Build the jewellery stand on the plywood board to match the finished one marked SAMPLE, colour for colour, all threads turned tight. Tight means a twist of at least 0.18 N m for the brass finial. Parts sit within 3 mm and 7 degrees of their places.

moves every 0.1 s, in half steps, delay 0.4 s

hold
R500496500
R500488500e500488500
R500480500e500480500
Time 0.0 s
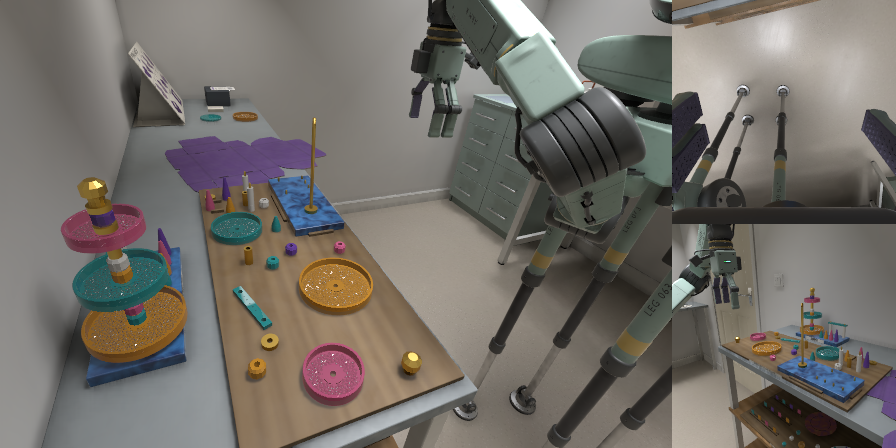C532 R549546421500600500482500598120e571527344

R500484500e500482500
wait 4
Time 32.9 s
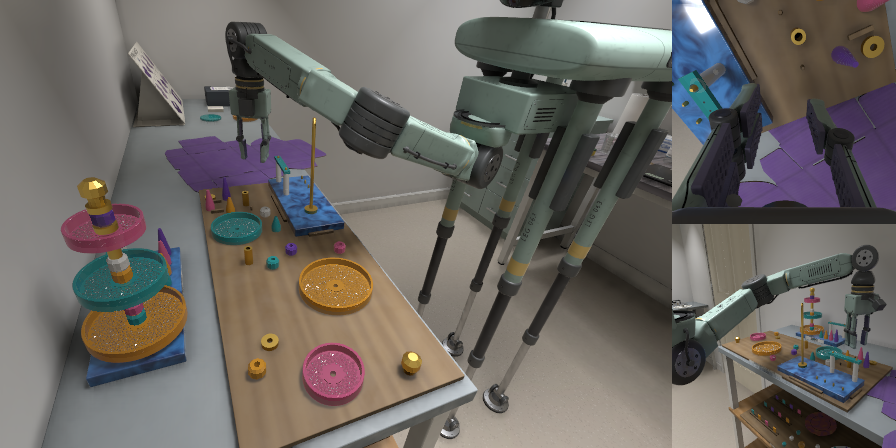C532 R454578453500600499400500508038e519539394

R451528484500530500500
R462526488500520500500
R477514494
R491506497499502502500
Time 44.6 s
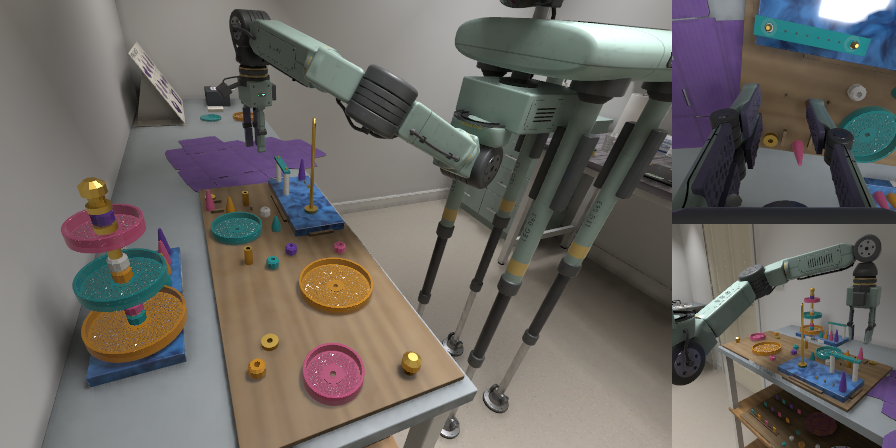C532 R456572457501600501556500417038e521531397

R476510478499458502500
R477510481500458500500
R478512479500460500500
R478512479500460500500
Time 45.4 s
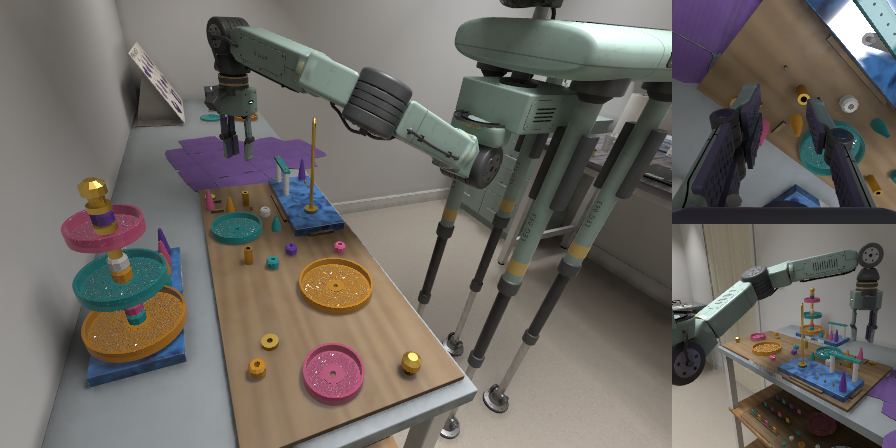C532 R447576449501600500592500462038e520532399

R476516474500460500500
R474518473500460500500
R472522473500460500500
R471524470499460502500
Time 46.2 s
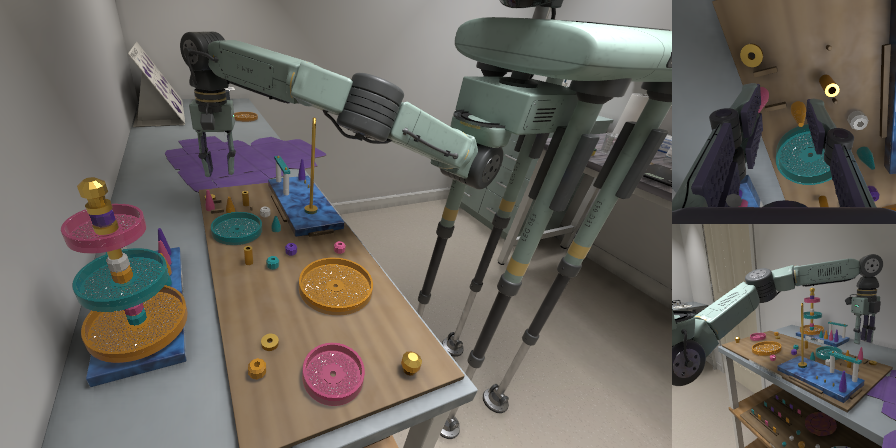C532 R436583439501600501598499518038e517534400

hold
R496502499
hold
hold
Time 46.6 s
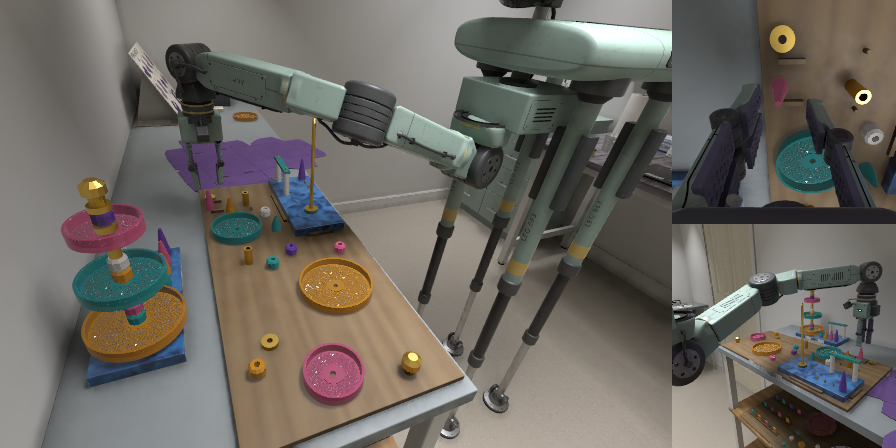C532 R431588433500600501593499537038e515537402

hold
R500510500500498500500
R500522500
R500540500
R502552501
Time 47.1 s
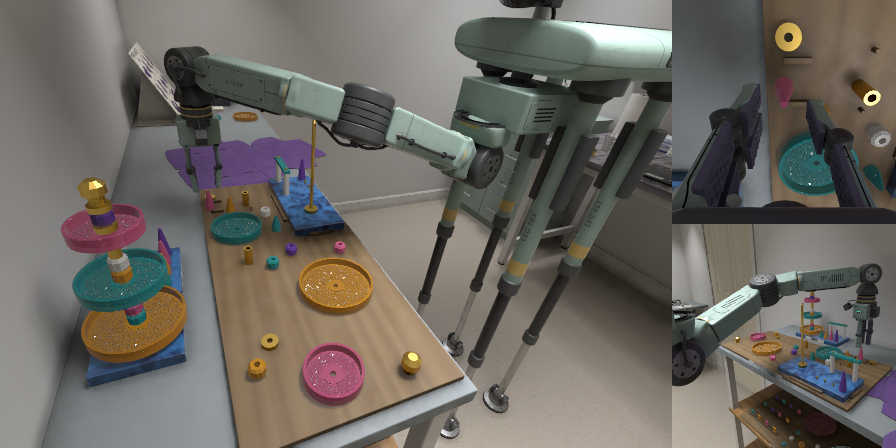C532 R431589433500600500593500537038e515538402

R502552501
R501544498
R498530499
R500520500
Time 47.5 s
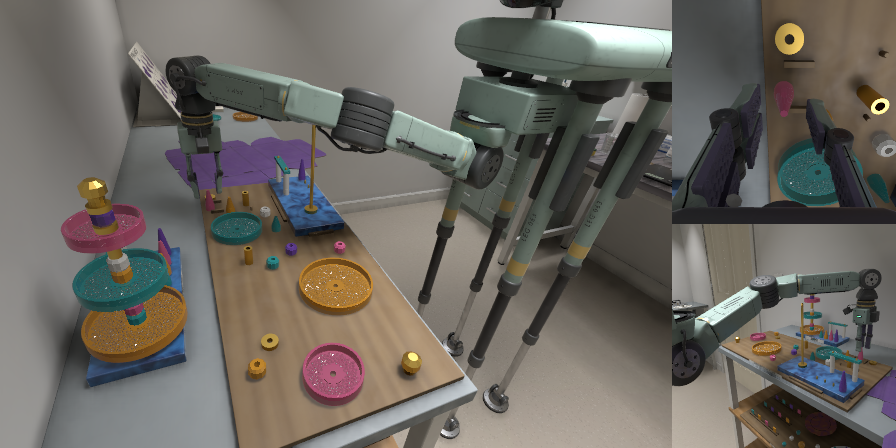C532 R431595433500600500593500538038e515540401

hold
hold
hold
hold
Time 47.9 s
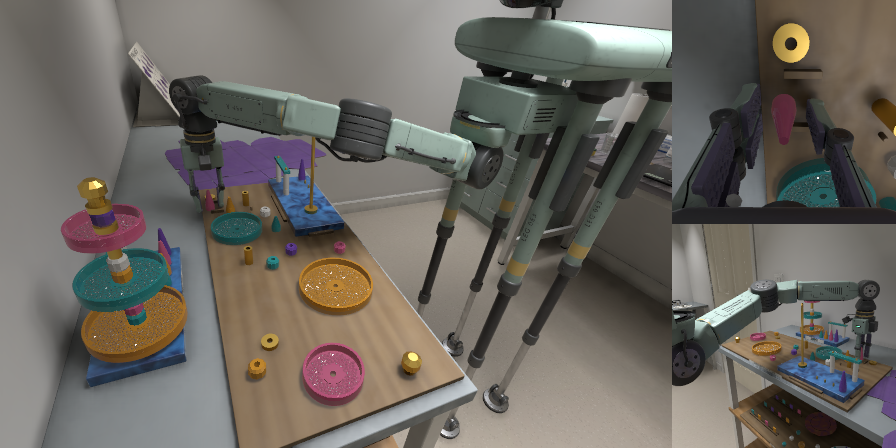C532 R431603433500600500592500538038e514543399

hold
R500500500498500499471
hold
hold
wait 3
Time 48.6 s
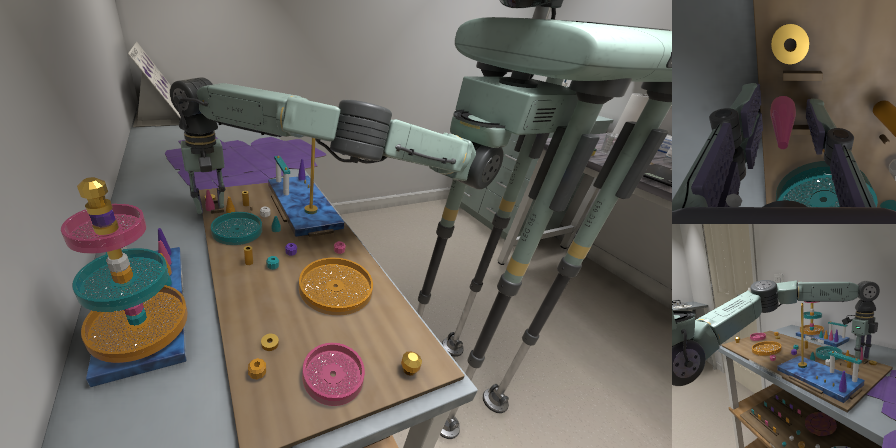C532 R431604433500600500592500538038e514544399

hold
hold
R500494500500502500500
R502484501500504500500
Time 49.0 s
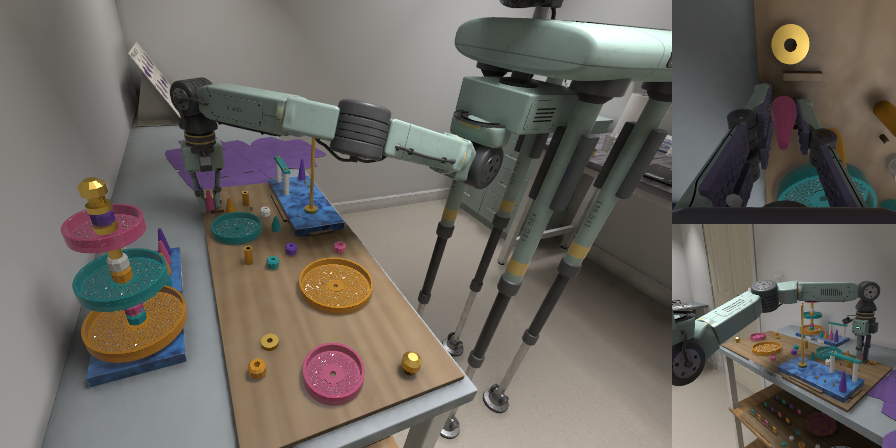C532 R431604433500600500592500538019e514544399

R506470502500512500500
R512460502500522500500
R519456505500532500500
R525460507500538500500
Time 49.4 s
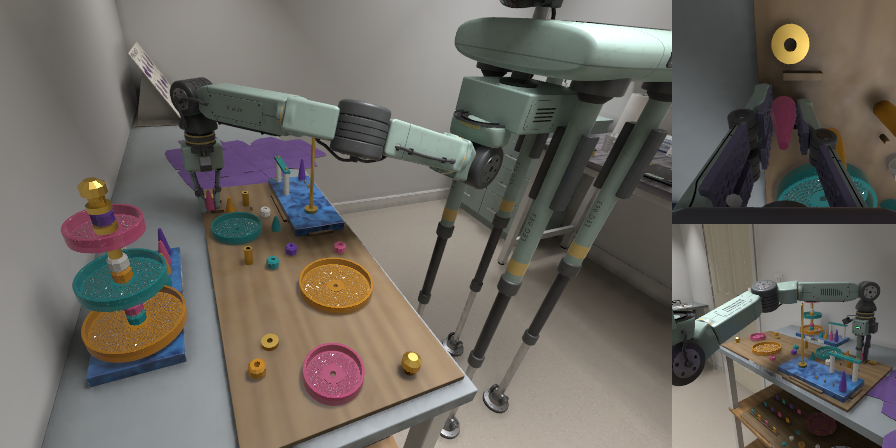C532 R431603433500600500593500538019e514544399

R527464508500540500500
R527470508501540498500
R528474510501540498500
R528476510501540498500
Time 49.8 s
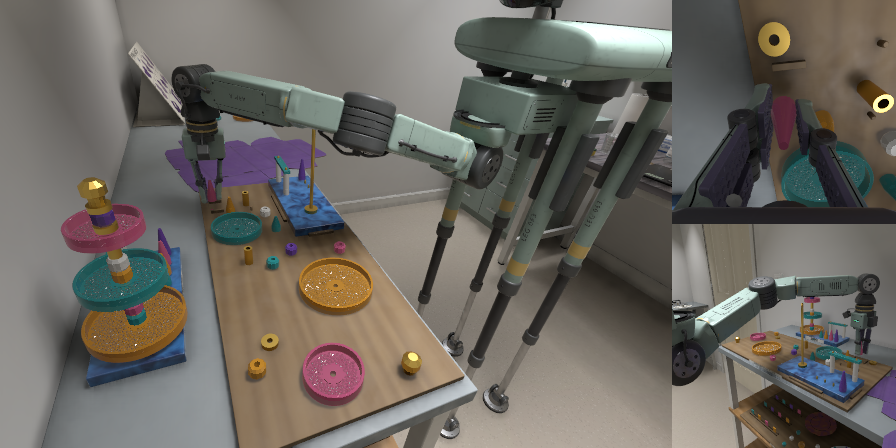C532 R433596434500600500597500524018e516540398

R528478510500540500500
R528480510500540500500
R527482508500540500500
R526484510501540498500
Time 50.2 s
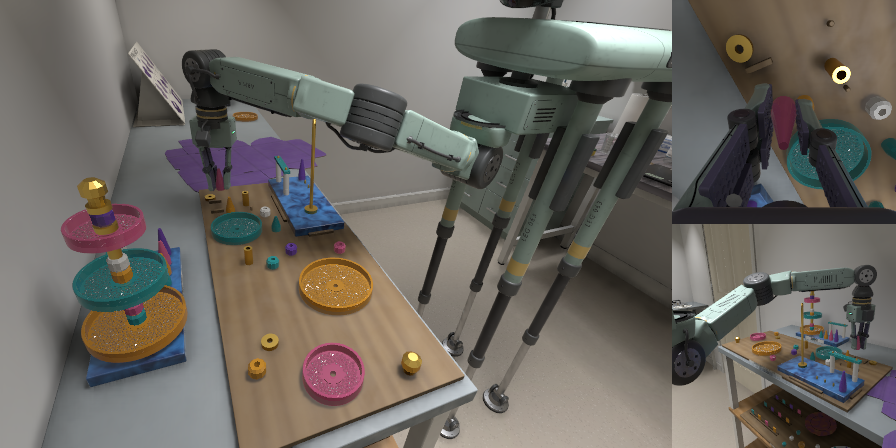C532 R439590435500600500600500496018e519537396

R526484510501540498500
R526486510501540498500
R526486510500538500500
R526488512500538500500
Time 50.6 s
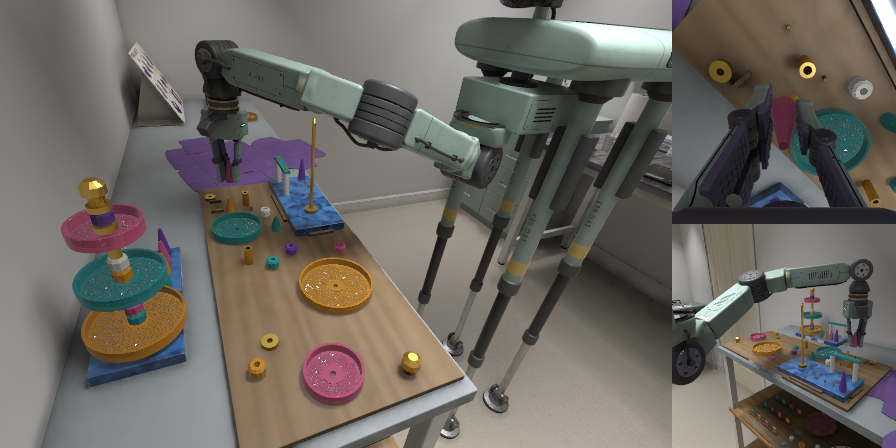C532 R444585437500600500595500468018e522535393

R526488512500540500500e507506488
R526488512501540498500
R526490512501540498500
R526490512500540500500
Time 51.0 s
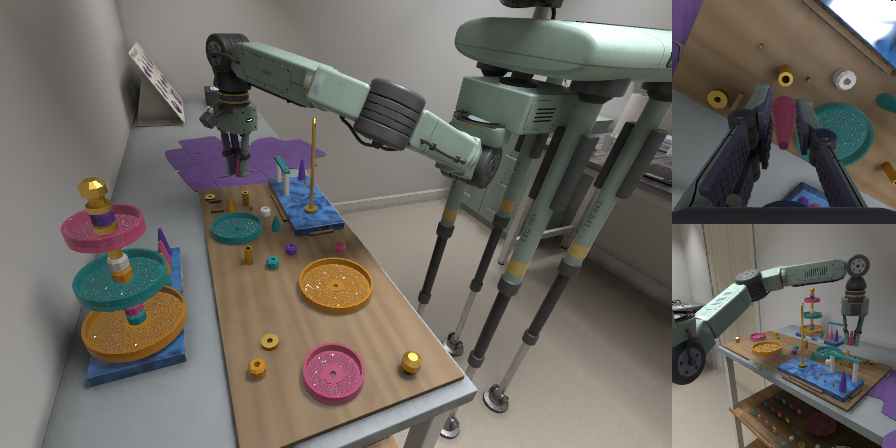C532 R450582439500600500582500443018e525534391

R526490512500540500500
R526492512500540500500
R524492511501538498500
R525492513501538498500
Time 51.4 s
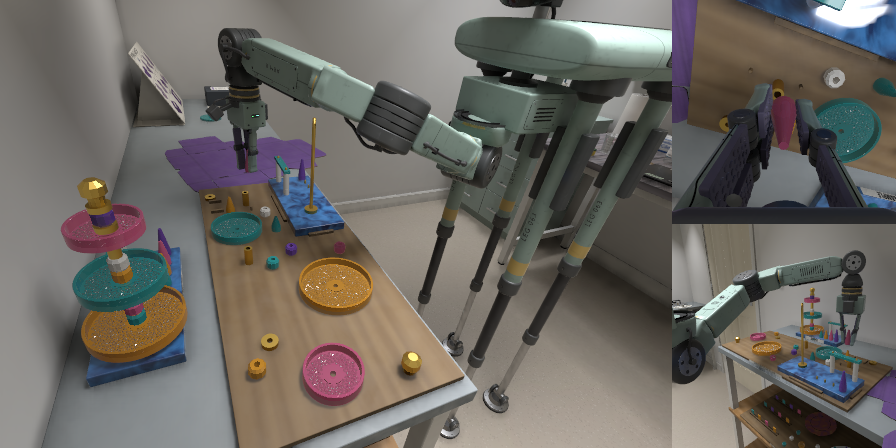C532 R455580442500600500562500422018e526535388

R525492513500540500500
R525494513500540500500
R524494515500540500500
R524494517501540498500
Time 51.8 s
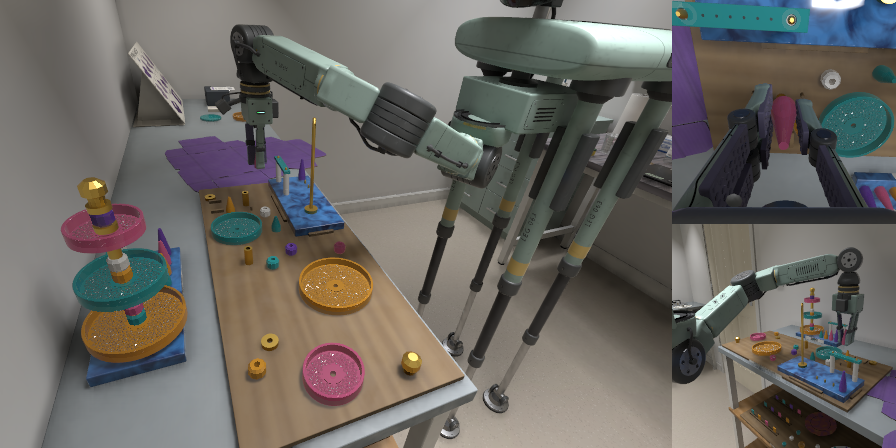C532 R460578444500600500538500408018e528535387

R525494518501540498500
R524496517500540500500
R524496517500540500500
R525496518500540500500
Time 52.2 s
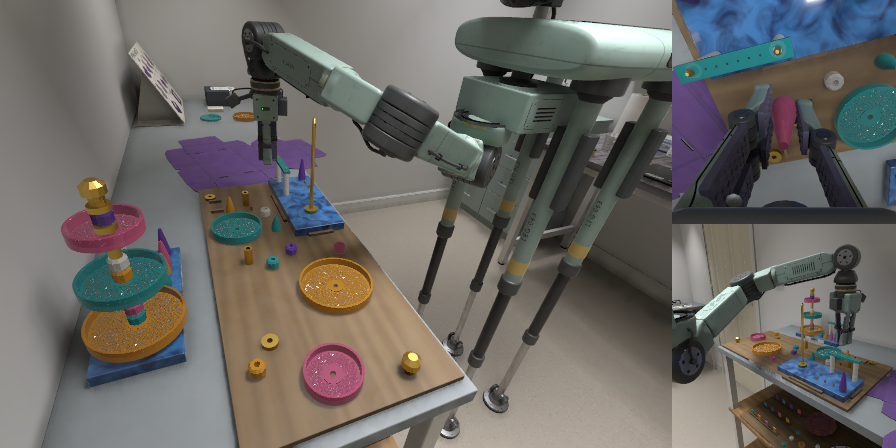C532 R465577447500600500511500401018e528536385

R525498520501540498500
R524500522500540500500
R523502524500540500500
R526502522500540500500
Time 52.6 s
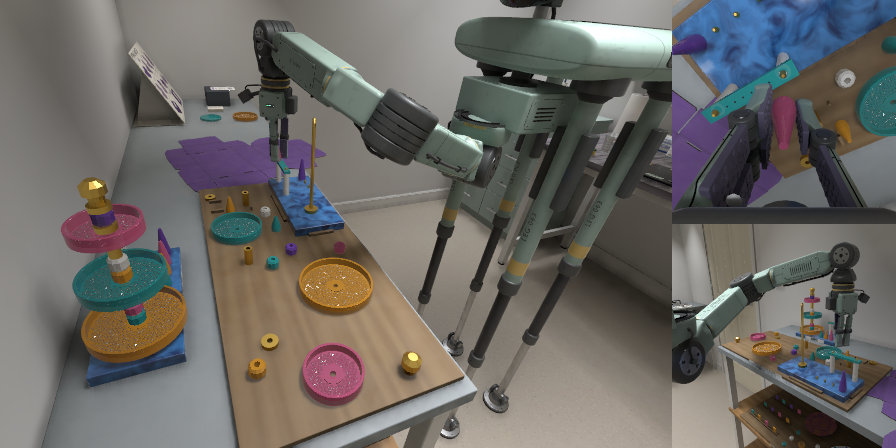C532 R470576451500600500482500402018e528537385

R525504524501540498500
R525506524501540498500
R523510525500538500500
R524514528500540500500e500490506
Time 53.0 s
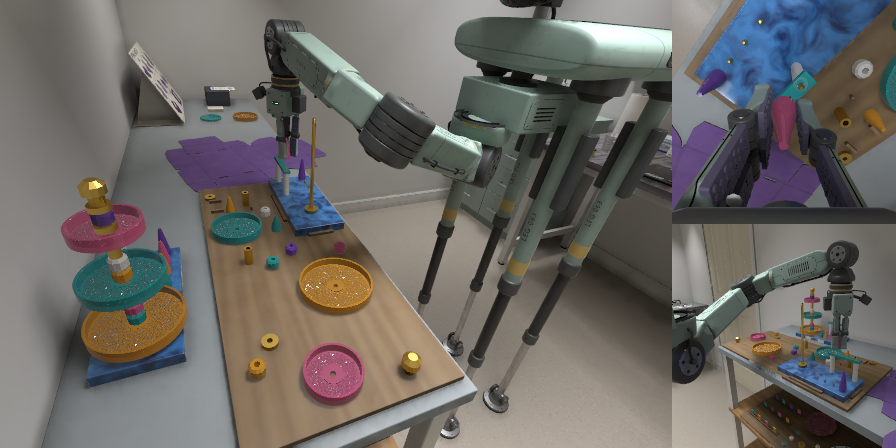C532 R475575454500600500458500409018e527539385

R523520530500540500500e500490506
R522524527500540500500
R518532526500538500500
R514538520500536500500
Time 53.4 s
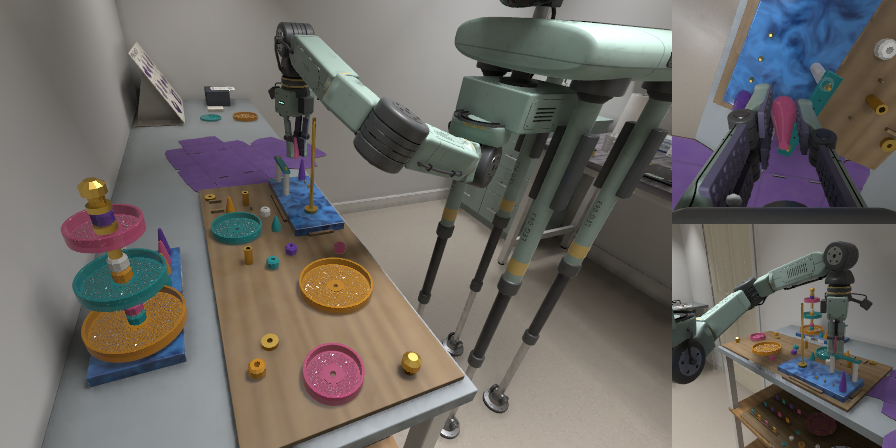C532 R480577460500600500432500427018e525541386

R510540514500528500500
R505536508501518498500
R503524503
R502512501500504500500
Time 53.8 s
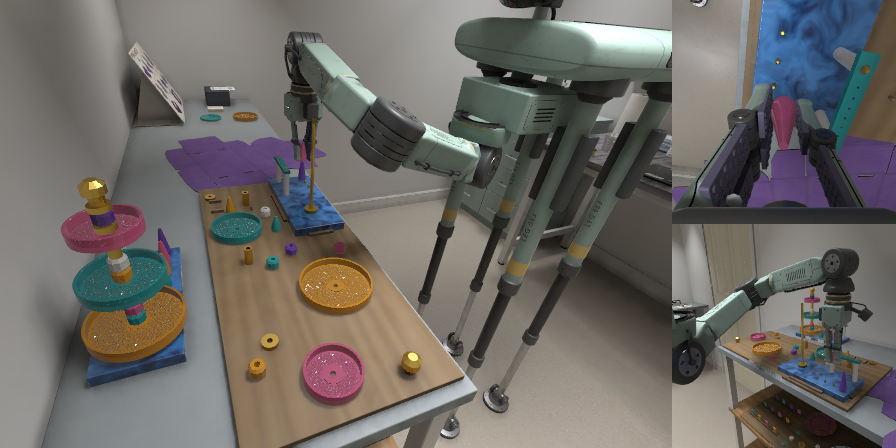C532 R485582465500600500414500449018e524542387

hold
R500500500
hold
hold
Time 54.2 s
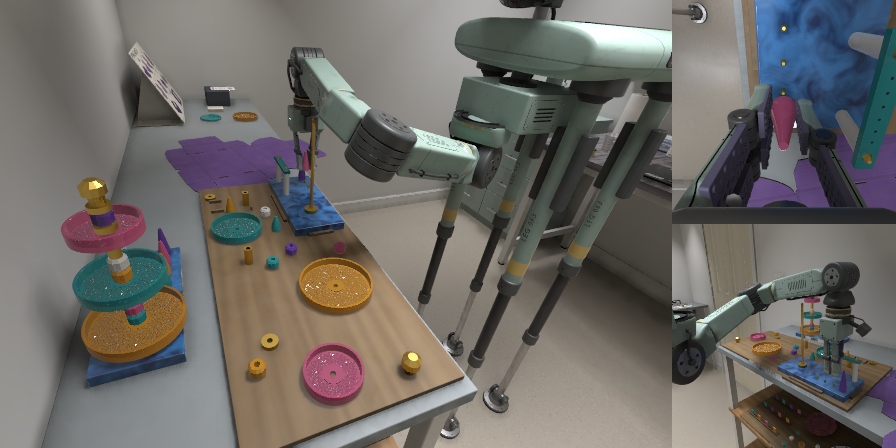C532 R486589468501600500408500462018e522546387

Re505488498
Re515462499
Re525442501
Re531436503
Re531436507
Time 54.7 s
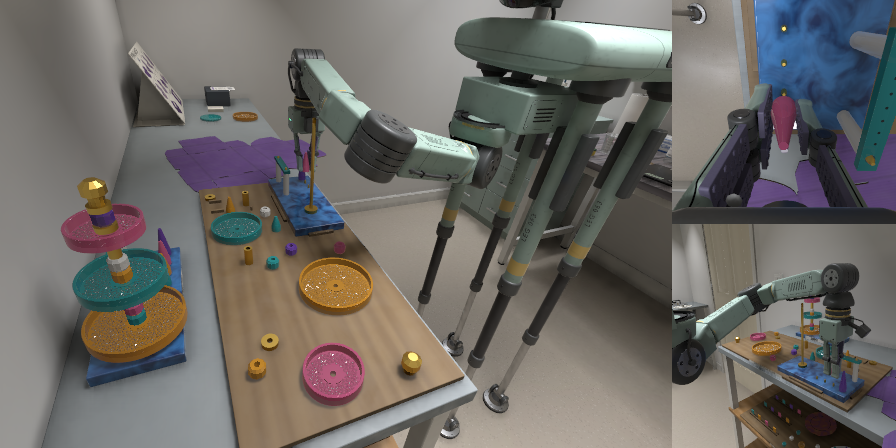C532 R486589468500600500407500463018e522546387

Re525450507
hold
hold
hold
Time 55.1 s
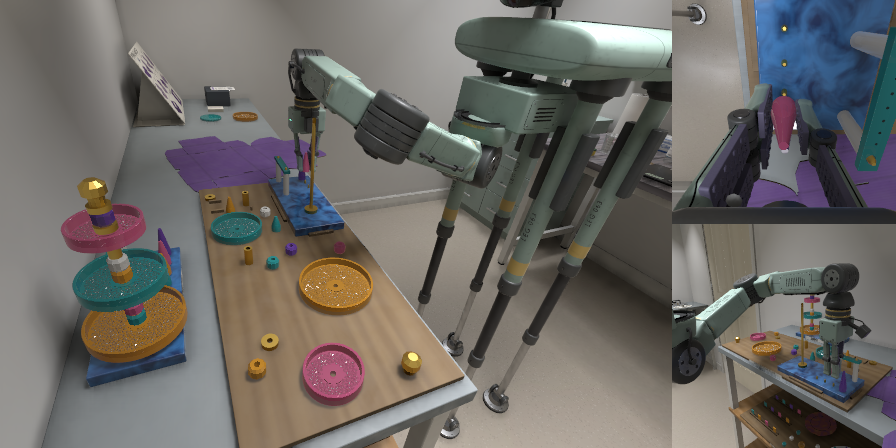C532 R486589468500600499407500462018e526537387

R500502500
R500508500
R498512499
R498512499502500501500e494516493
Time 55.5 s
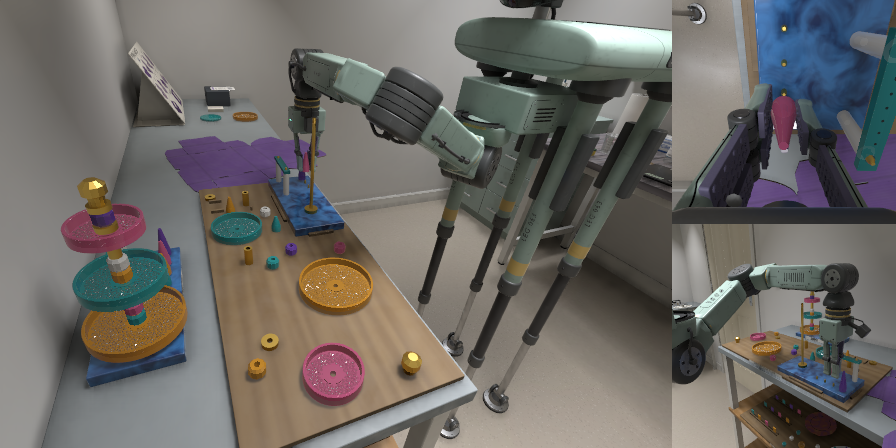C532 R486589468500600500407500462018e529530388

R500512500e495520492
R500512500e494518493
R500512500e492516497
R500512500e492518497
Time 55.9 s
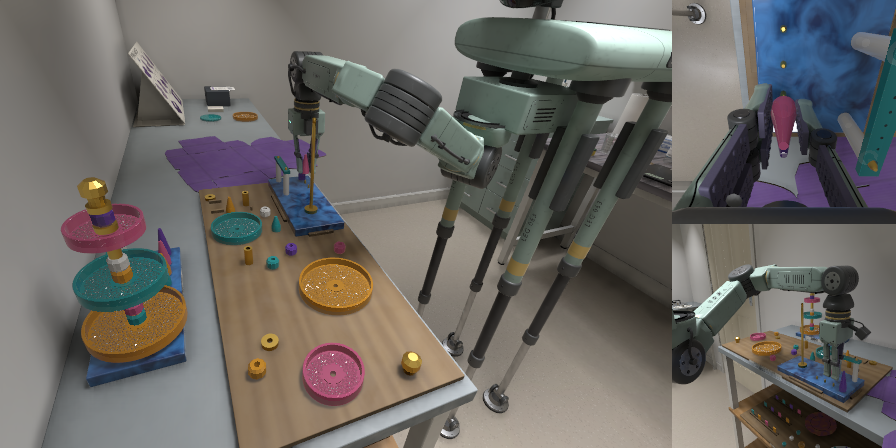C532 R486591467500600500407500462018e529531388

R501514498e492520497
R500512500e492520497
R500512500e492518497
R500512500e492518497
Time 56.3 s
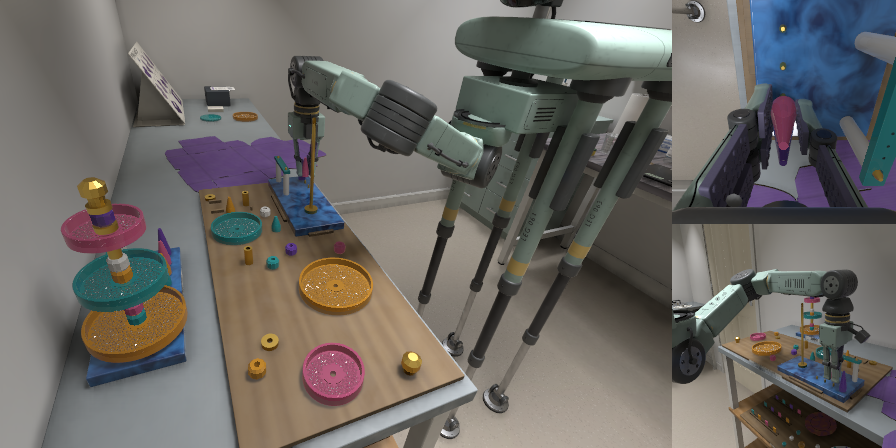C532 R486593468500600500407500462018e528534387

R500512500e492518497
R500512500e494516498
R500512500e494518498
R500510500e494518498
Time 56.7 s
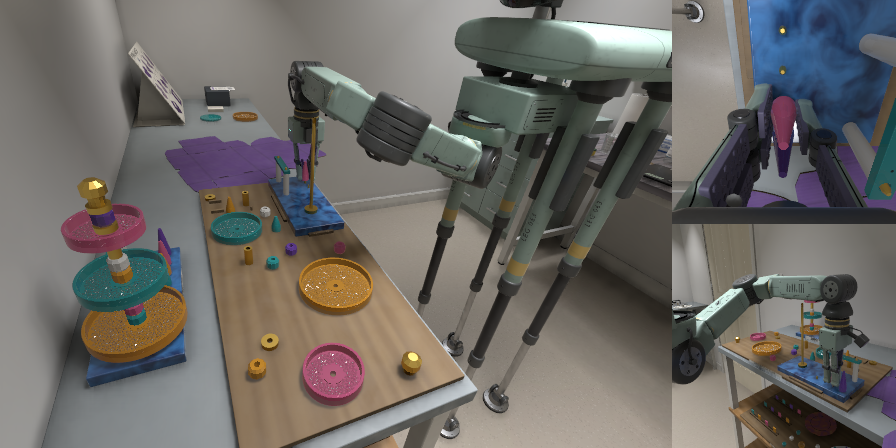C532 R486596467500600500407500462018e526538386

R500506500
hold
hold
R500500500500500500519
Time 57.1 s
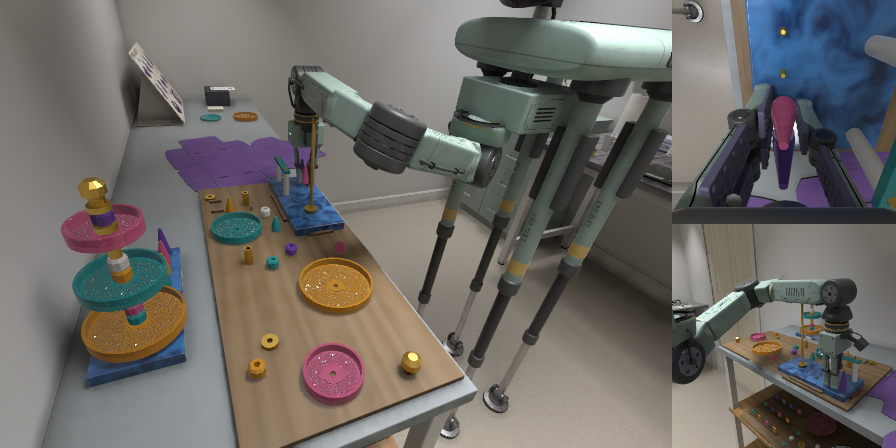C532 R486598467500600500407500462018e525542386

hold
hold
hold
hold
hold
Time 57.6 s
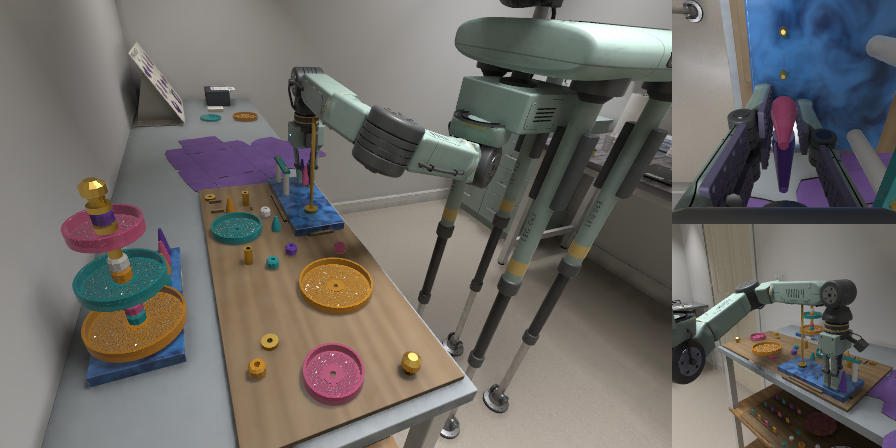C532 R486599467500600500407500462019e525543386

R500496500
R500484500
R498464499500498500500
R497436497
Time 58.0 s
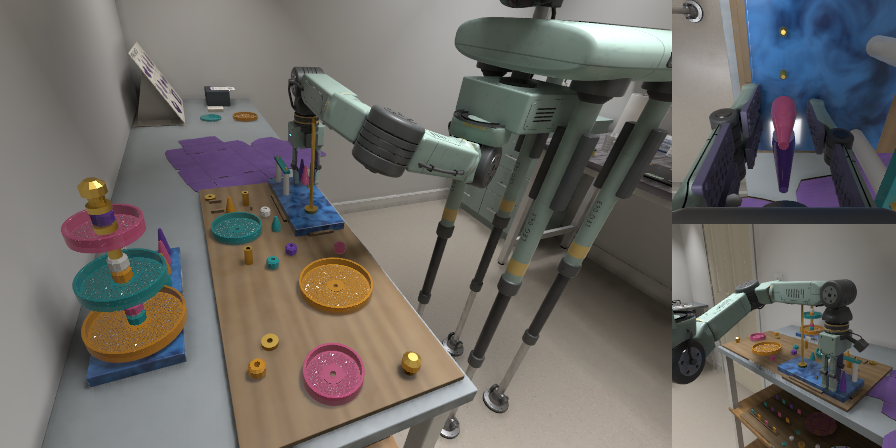C532 R486599467500600500407500462038e525543386

R492418488500494500500
R483410477500488500500
R471418462500482500500
R455442447498480499500
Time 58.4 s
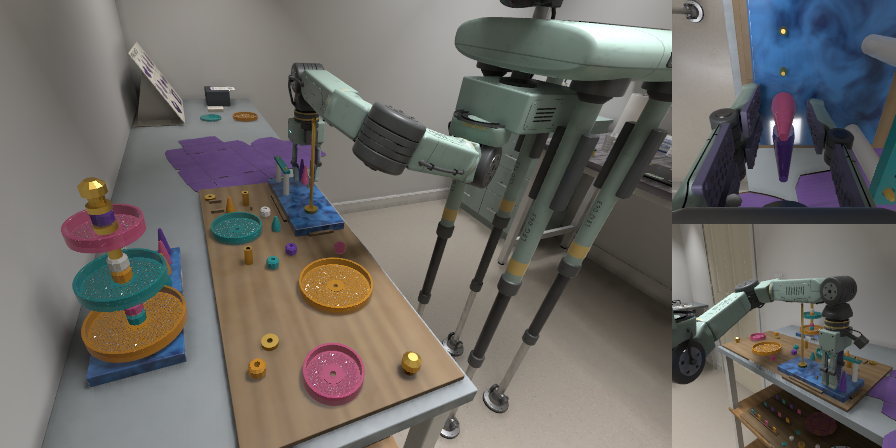C532 R486595467500600500407500462038e525542386

R439468435498476499500
R421488430500474500500
R414504432500474500500
R410520437500476500500
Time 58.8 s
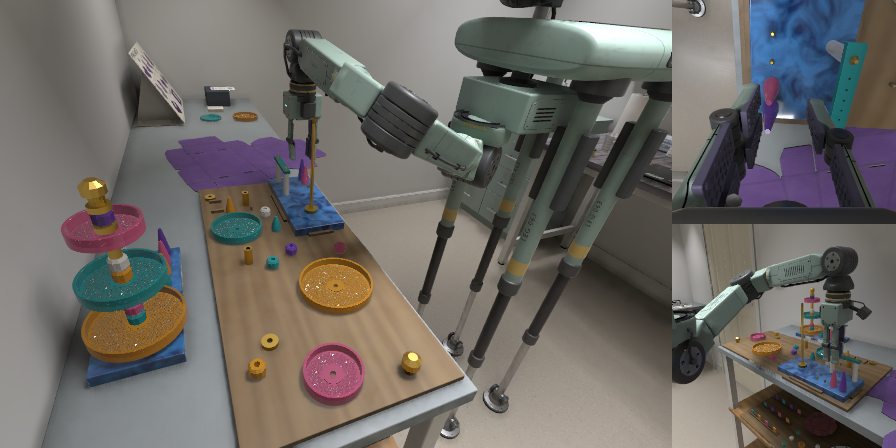C532 R483578463500600501411500455038e528534386

R410532439499480502500
R415544437499488502500
R427552439
R437556440497498501500
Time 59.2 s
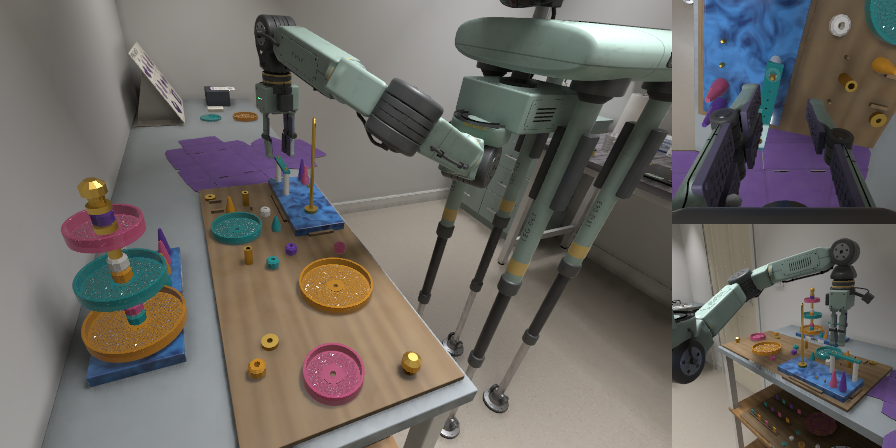C532 R468574450500600501420501441038e529534386

R450556450
R469544469
R484530486
R493514495
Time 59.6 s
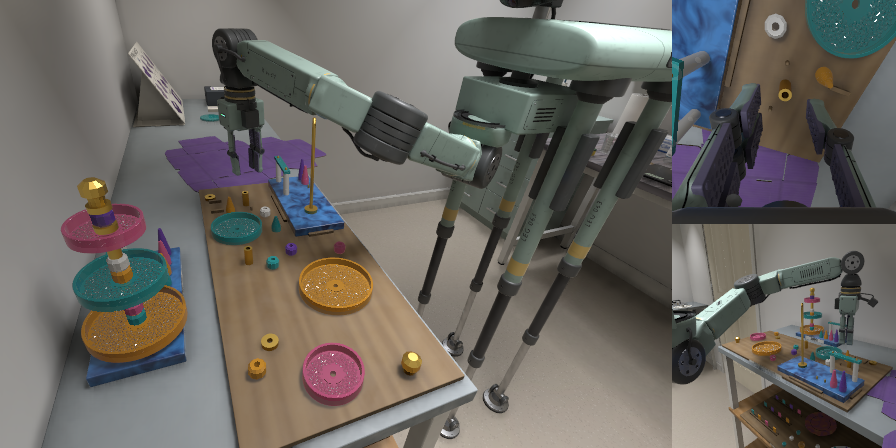C532 R451581437501600501426501433038e525539388

hold
hold
hold
hold
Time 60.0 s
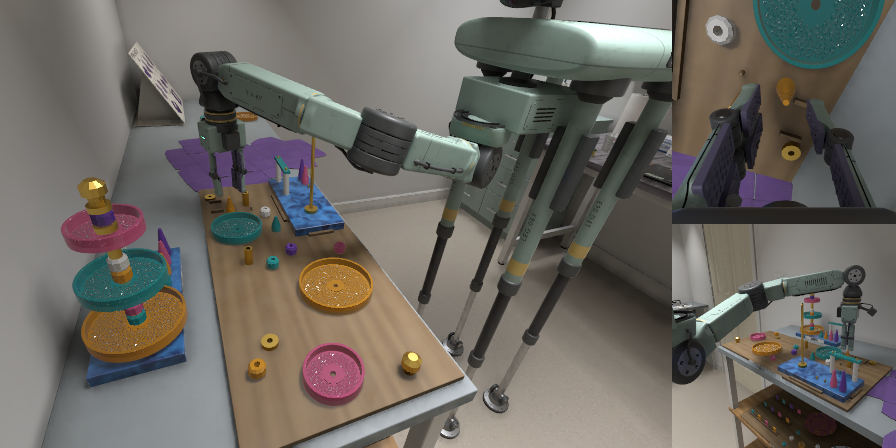C532 R444590430501600500426501433038e522544388

R500508500
R500520500
R499536502
R499546502
R500544500
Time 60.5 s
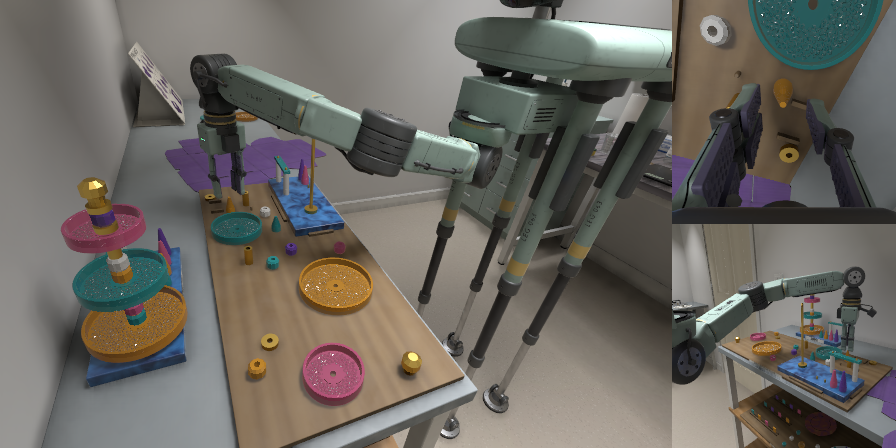C532 R444591429500600500426500433038e522545387

R500536500
R502526501
R500516500
R500508500
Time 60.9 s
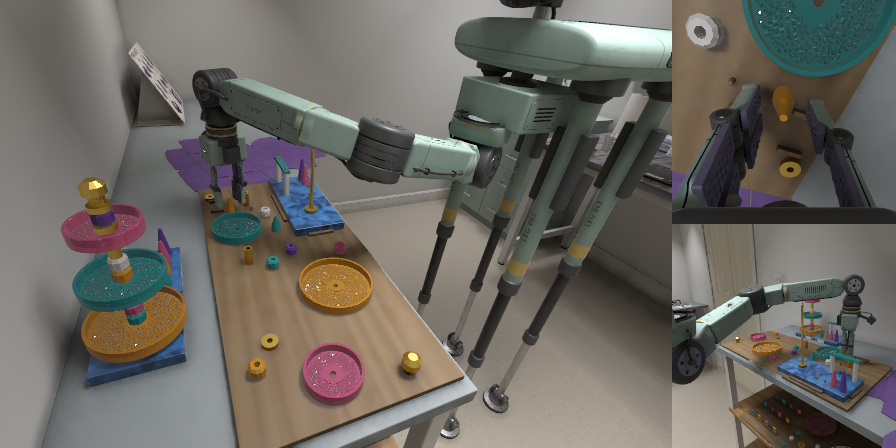C532 R444598430500600500426500433038e522548386

hold
R500500500
hold
hold
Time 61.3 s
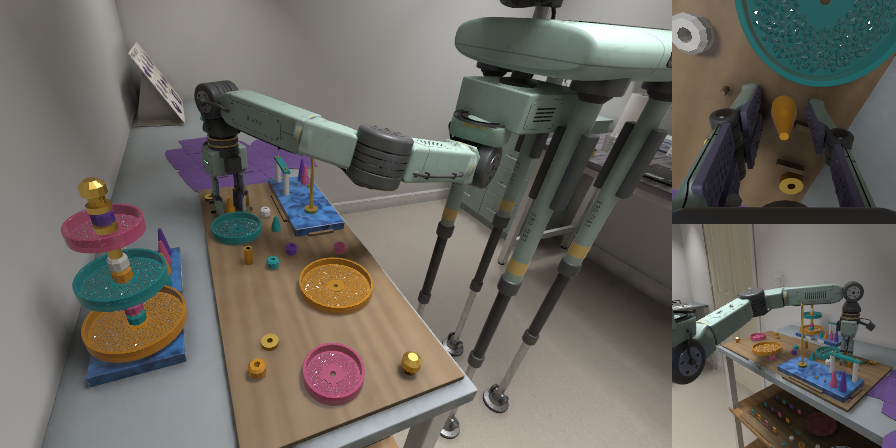C532 R444603430500600500426500433038e522550385

R500500500500500500471
hold
hold
hold
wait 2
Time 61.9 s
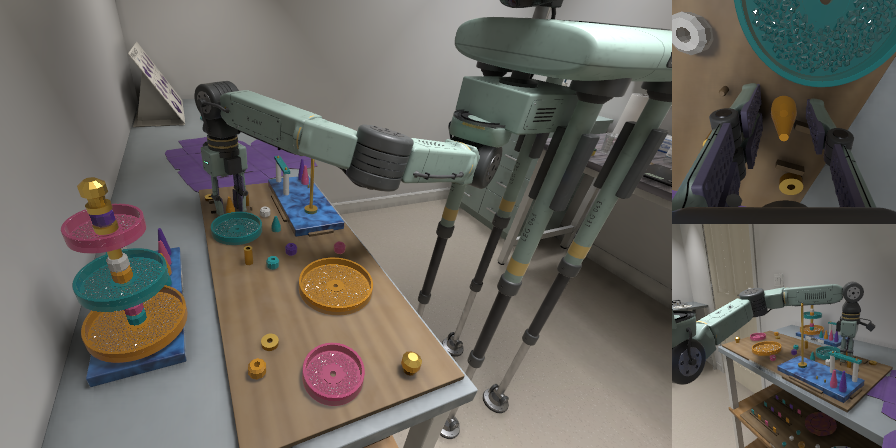C532 R444604430500600500426500433036e522550385

hold
hold
R500492500
R502480501
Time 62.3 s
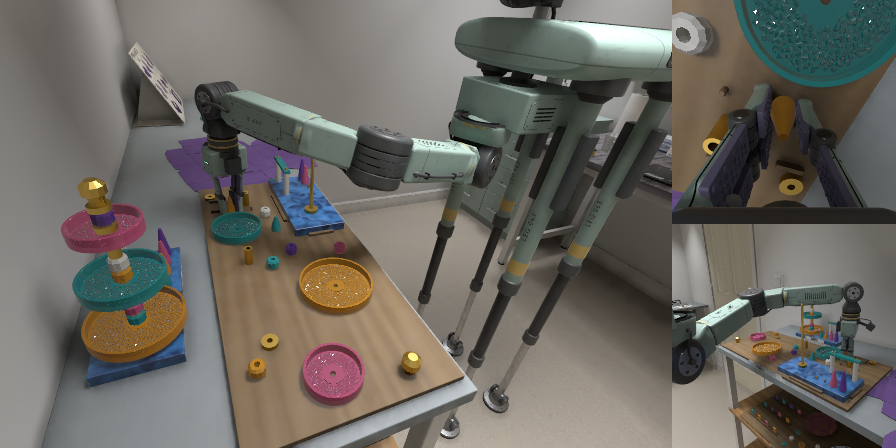C532 R444604430500600500426500433019e522550385

R510460502500502500500
R526438505
R545424510500506500500
R562420516500510500500
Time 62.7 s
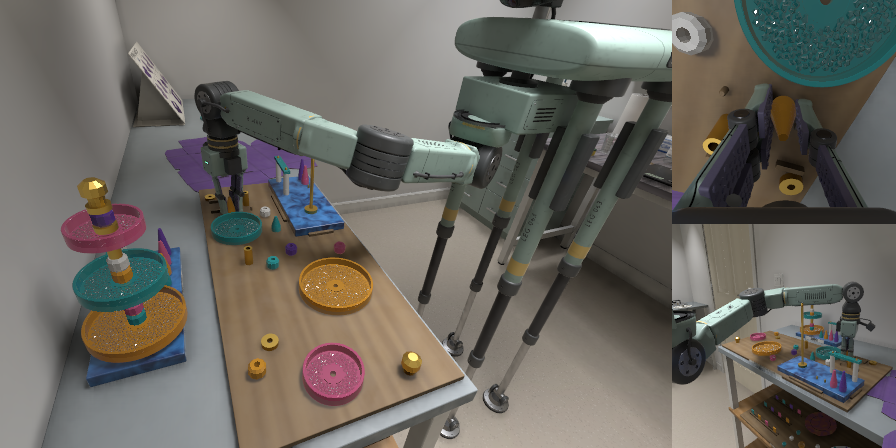C532 R444603430500600500426500433018e522550385

R577426522500514500500
R586436527501518498500
R593448532501520498500
R596458540501522498500
